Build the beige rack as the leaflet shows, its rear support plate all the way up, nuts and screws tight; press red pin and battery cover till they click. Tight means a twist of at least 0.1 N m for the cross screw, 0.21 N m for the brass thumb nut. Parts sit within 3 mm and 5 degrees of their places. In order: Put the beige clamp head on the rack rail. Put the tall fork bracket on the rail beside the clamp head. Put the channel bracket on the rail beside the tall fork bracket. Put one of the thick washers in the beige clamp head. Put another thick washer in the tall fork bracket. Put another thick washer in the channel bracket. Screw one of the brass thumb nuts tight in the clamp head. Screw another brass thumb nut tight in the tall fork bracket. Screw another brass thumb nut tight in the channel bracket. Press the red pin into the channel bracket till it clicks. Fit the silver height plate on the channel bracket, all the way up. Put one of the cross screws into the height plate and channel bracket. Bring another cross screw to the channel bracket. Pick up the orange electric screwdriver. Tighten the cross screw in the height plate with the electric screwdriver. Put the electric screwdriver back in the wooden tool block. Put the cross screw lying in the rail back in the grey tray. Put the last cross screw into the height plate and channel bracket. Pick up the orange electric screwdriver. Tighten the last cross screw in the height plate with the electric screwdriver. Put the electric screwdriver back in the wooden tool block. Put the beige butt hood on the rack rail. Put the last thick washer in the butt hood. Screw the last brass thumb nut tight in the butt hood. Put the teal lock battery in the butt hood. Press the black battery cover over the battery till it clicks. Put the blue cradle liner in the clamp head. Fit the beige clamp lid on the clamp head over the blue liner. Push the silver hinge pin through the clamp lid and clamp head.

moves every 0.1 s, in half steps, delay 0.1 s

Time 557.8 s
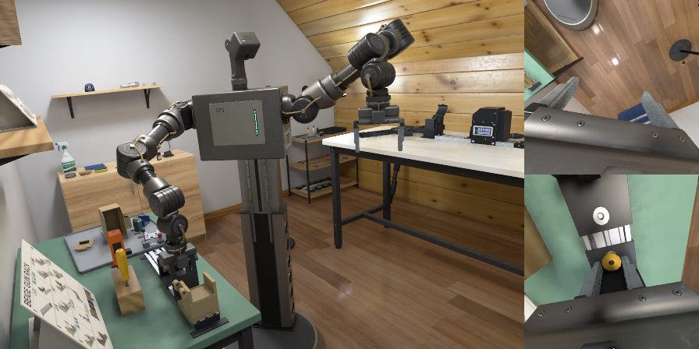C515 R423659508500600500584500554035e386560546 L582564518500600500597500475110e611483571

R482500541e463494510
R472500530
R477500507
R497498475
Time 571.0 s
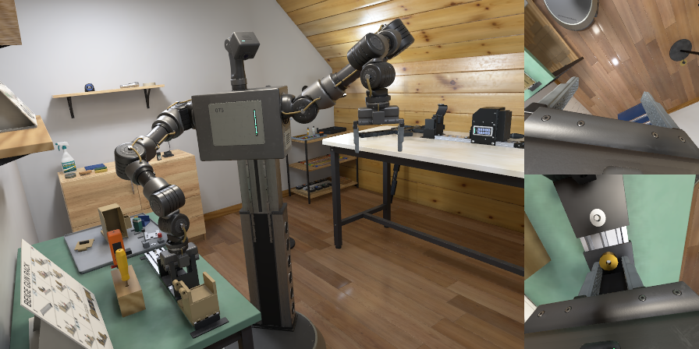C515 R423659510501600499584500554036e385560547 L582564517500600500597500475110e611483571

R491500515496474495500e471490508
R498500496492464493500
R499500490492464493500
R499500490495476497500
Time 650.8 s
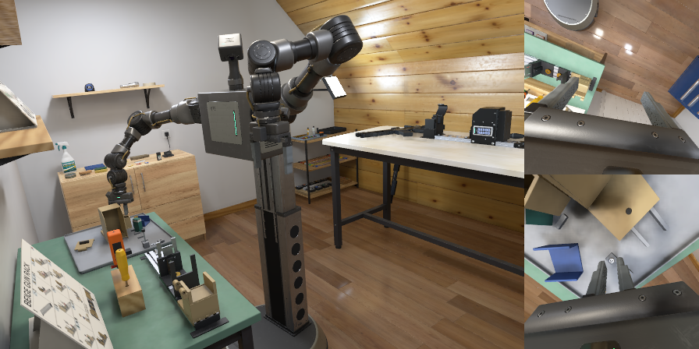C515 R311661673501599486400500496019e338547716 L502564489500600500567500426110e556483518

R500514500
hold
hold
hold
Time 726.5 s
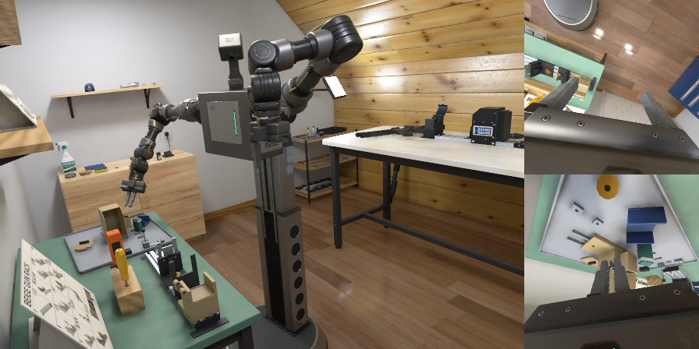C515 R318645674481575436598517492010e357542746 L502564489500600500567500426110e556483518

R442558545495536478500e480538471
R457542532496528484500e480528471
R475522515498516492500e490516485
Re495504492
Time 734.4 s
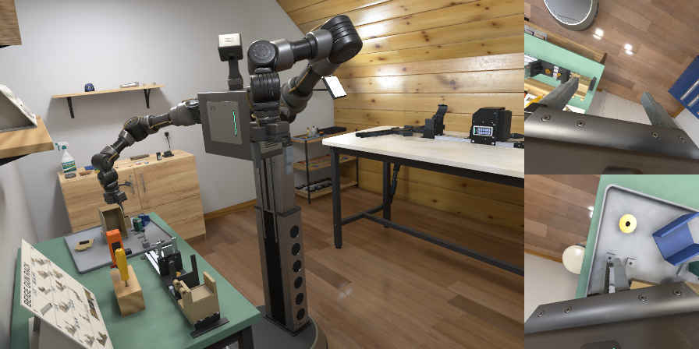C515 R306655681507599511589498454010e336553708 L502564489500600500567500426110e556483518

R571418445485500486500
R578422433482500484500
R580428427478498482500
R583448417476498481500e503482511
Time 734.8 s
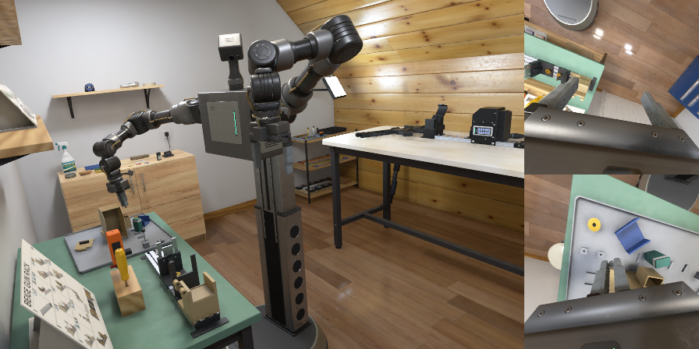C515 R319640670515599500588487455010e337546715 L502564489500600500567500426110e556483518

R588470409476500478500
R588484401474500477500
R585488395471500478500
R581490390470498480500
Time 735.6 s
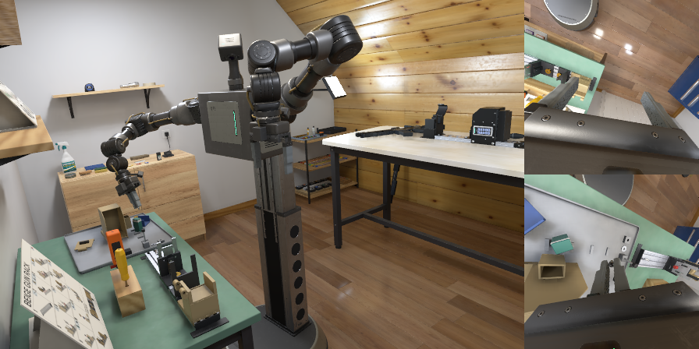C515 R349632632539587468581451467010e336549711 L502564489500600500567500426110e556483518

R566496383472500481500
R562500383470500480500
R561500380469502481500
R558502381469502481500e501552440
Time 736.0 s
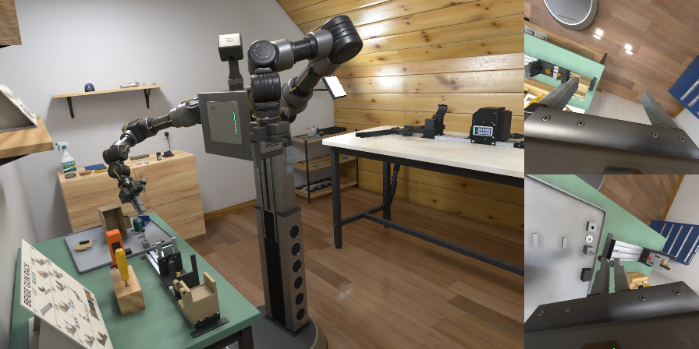C515 R361631610549574454574437477010e335556702 L502564489500600500567500426110e556483518

R558500381471502482500
R557502383471502482500
R558502381471502482500
R557502383471502482500
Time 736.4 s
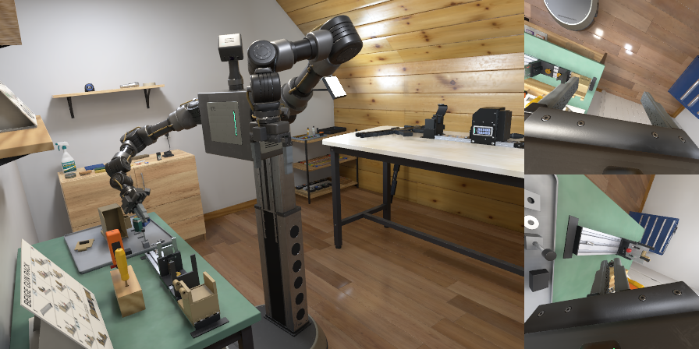C515 R371631590556560443567427488010e336566689 L502564489500600500567500426110e556483518

R557500383471504482500e527564425
R559500384471504482500
R558500385470504484500
R560502386470504484500
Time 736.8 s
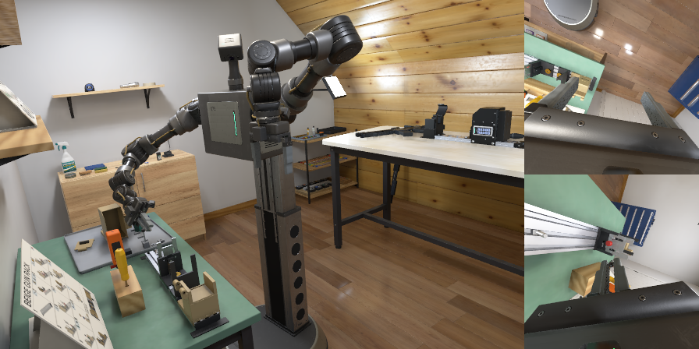C515 R383631565561539432556418503010e340578675 L502564489500600500567500426110e556483518

R562506390470504484500
R555528405476504485500
R547550423479504488500
R528562454
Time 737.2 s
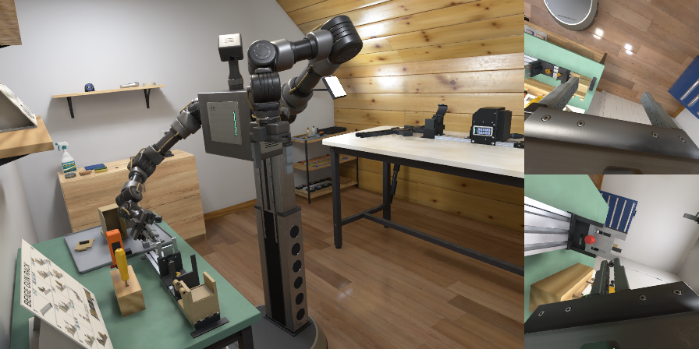C515 R393634546563521425548414517010e351591659 L502564489500600500567500426110e556483518

R515558479493502496500
R503538495
hold
hold
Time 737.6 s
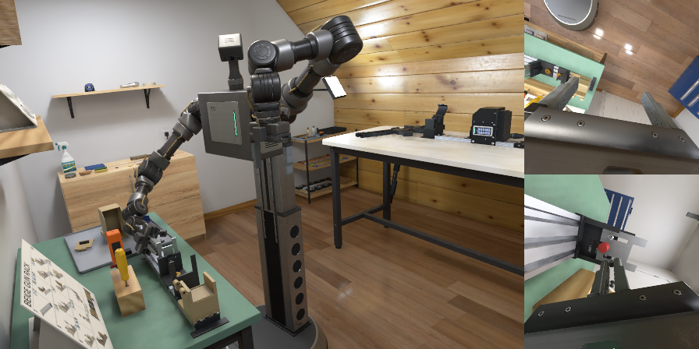C515 R396643542563515424546414521010e360598652 L502564489500600500567500426110e556483518

hold
hold
R504512493
R506522490
R509522485
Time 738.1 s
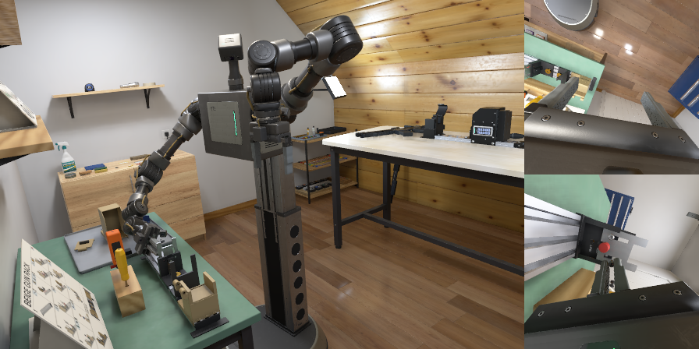C515 R396643542563515424546414521010e360598651 L502564489500600500567500426110e556483518

R510514483
R511506481
R511502486
R505500491
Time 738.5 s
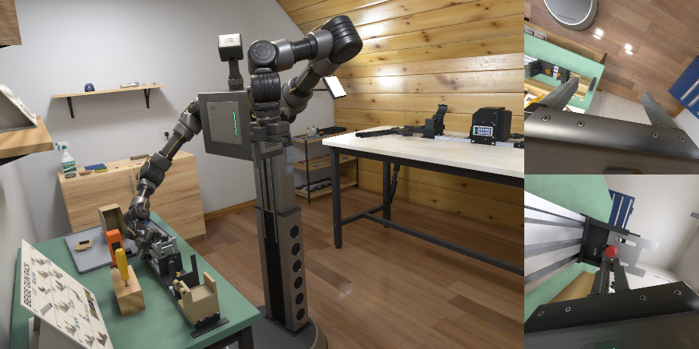C515 R398647538563515424546414521010e364600647 L502564489500600500567500426110e556483518

hold
hold
hold
R503500495
R506500490501500498500
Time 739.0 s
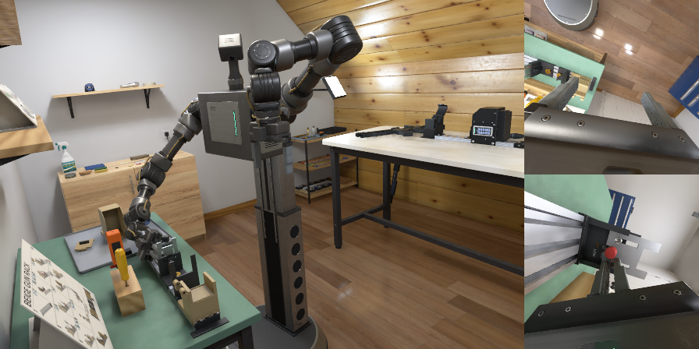C515 R399647537563515424546414521010e364600646 L502564489500600500567500426110e556483518

R506498490508500486500
R502498492517500473500
R502498492522500464500
R502498492521502466500
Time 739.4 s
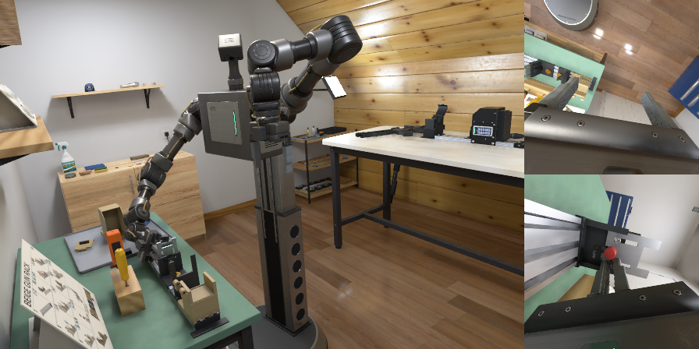C515 R399647536564514425539409516010e366600644 L502564489500600500567500426110e556483518

R498498499515502476500
R494498506
R493498508
hold
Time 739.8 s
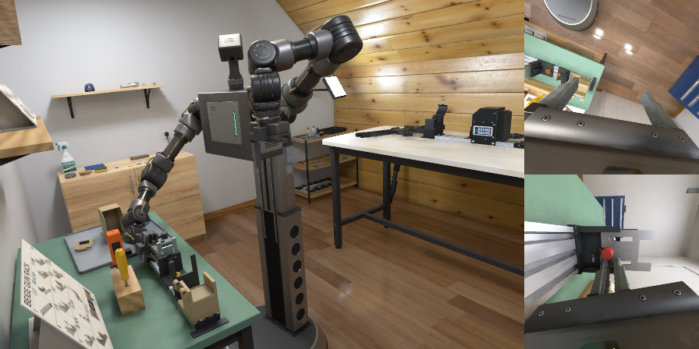C515 R399647536566511426523403506010e367601642 L502564489500600500567500426110e556483518

hold
hold
R493498508500500500540 L498498503
R493498508500500500540
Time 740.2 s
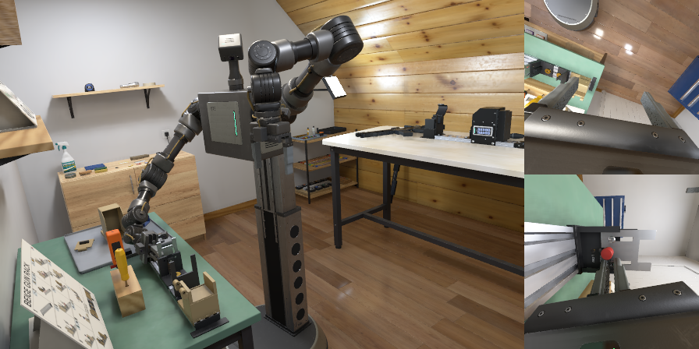C515 R399647536566511426523403506010e367601642 L503564489500600500567500426110e556483518

R493498508500500500540
R500500504500500500535
hold
hold
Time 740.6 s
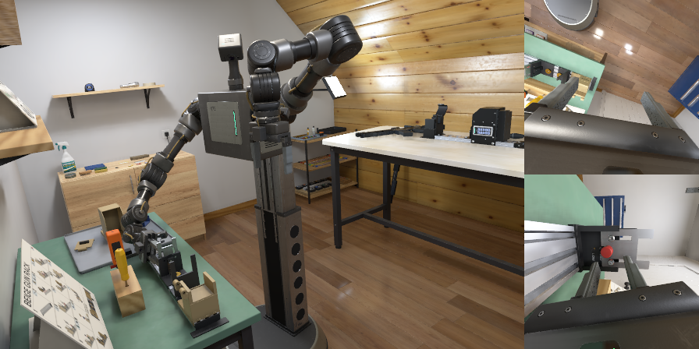C515 R398647537566511426523403506042e367601643 L502564489500600500567500426110e556483518

hold
hold
R495498509
R486494522
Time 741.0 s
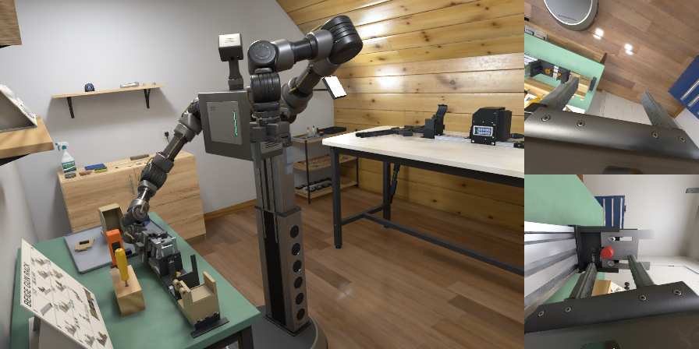C515 R399647537566511426523403506056e367601643 L502564489500600500567500426110e556483518

R486482538500502504500e464492551
R497466552501502510500e452488576
R510452565502502520500
R516442573501502529500
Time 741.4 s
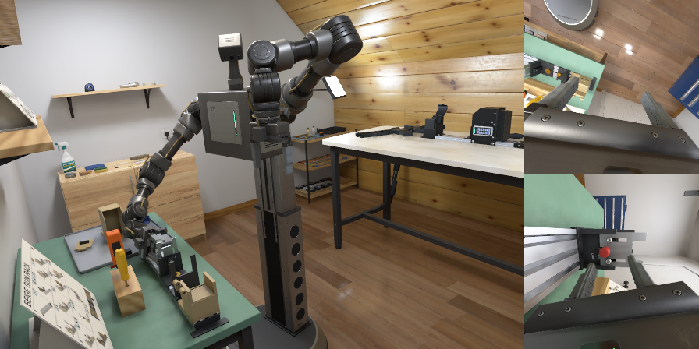C515 R397644543565513425526404505056e361599652 L502564489500600500567500426110e556483518

R513440576500502535500
R500446570500502538500
R483454560503500537500
R465458549505498538500
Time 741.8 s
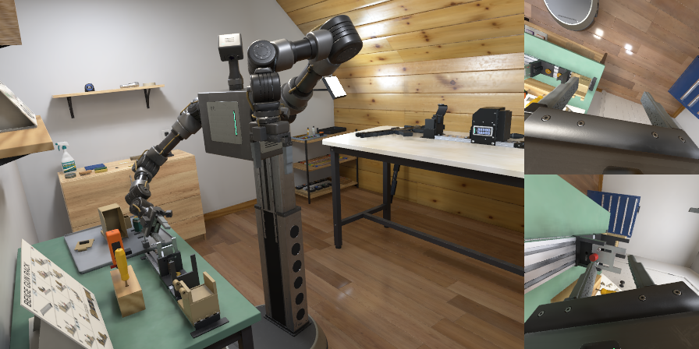C515 R399634557559528424546411504056e351594670 L502564489500600500567500426110e556483518

R448456536505498538500
R432452527505498538500e453424520 L500500500
R421450518504496535500e456420511
R418450508505496531500e461422502
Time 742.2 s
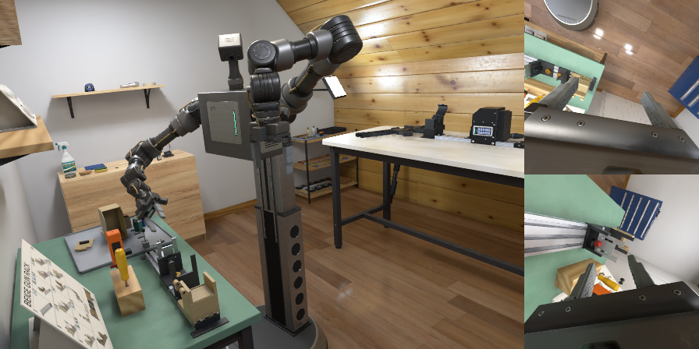C515 R390625565550544426567426501056e342582677 L502564489500600500567500426110e556483518

R426458502504496524500
R439466496505498519500
R460478497503498511500
R480488497501498505500
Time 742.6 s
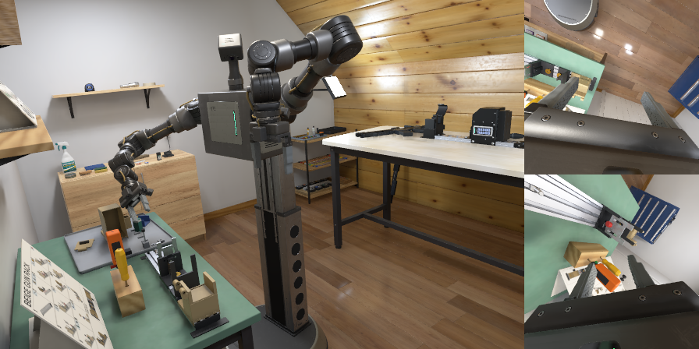C515 R377617566543554428579438501056e336569677 L502564489500600500567500426110e556483518

hold
hold
hold
B500500501
B500500509
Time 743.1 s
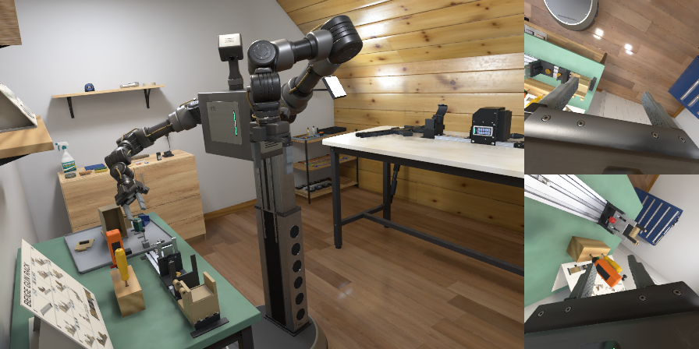C515 R373615566542556429581441501056e336567677 L502564489500600500567500426110e556483518

B500500525
R503500499 L503500499 B500500543
R505500496 L507500500 B500500557
B500500566
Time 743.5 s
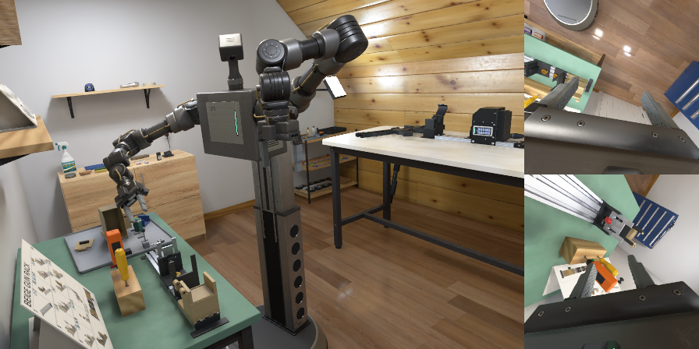C515 R376615561545556431581441505056e334567667 L508564491500600500570500429110e564483523

B500500570
R502498501 L502500501 B500500569
B500500560
B500500548
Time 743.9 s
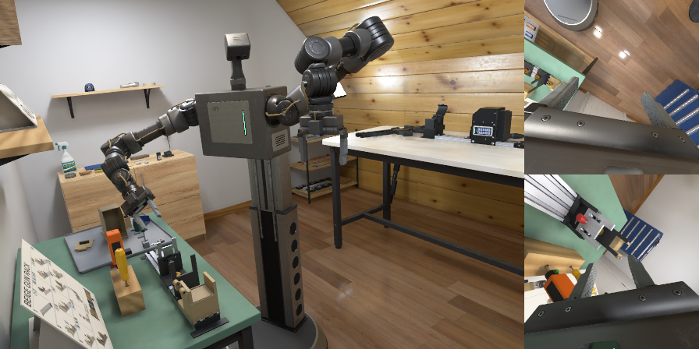C515 R397615540559556442578441522056e332567638 L541564499500600500584500445110e586483541

B500500532
L496500500 B500500515
R495500501 L494500499
hold
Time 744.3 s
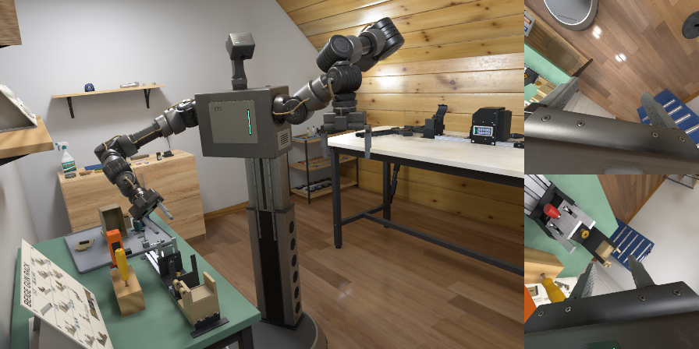C515 R408615532564556448575441530056e333567623 L556564506500600500589500454110e596483552

L496498500
hold
R502500501
hold
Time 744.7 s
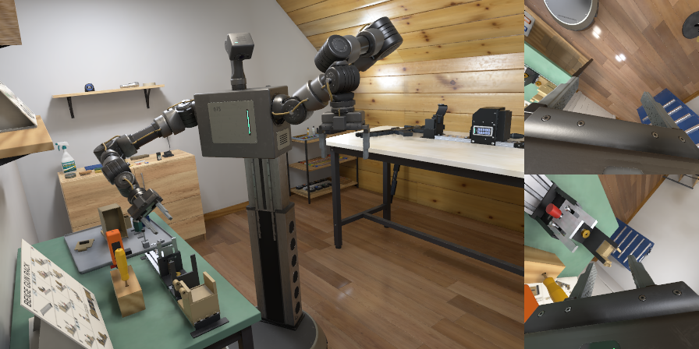C515 R407615533564556448575441529056e333567624 L554564506500600500589500454110e595483551

hold
hold
R486488501500500504500
R474474501497498512500
